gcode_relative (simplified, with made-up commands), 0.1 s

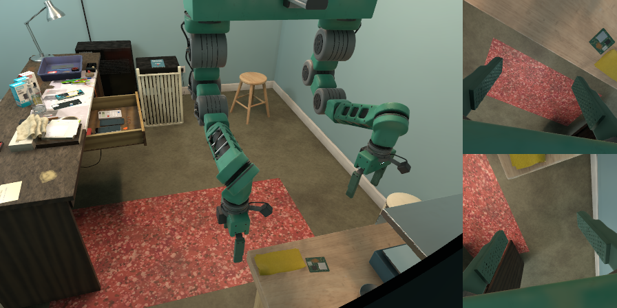R 485 -267 370, 0 0 -100, 100 -4 -1, 104. L 430 170 430, 0 0 -100, 26 -97 0, 104. Base. Camera 985 -446 1058, -77 24 -60, 27 96 5

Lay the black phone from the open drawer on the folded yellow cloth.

M100 (base) -1.3 -0.3 0.0
